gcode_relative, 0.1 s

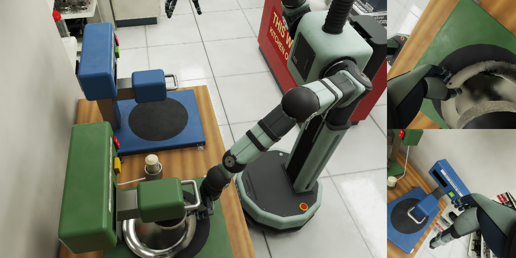R 552 -69 459, 0 0 -100, 100 0 0, 81, tips 13 -10 103, 18 89 104, 3 90 105, -11 90 102. L 613 420 34, 81 0 -59, 59 0 81, 23, tips 15 -32 105, 20 -69 105, 5 -66 105, -9 -34 56. Camera 667 824 950, -10 -63 -77, -99 16 0

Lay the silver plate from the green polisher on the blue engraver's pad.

T2 G91 G1 X4.4 Y-0.5 Z0.3 A-0.2 B-1.0 C0.0 S24.9
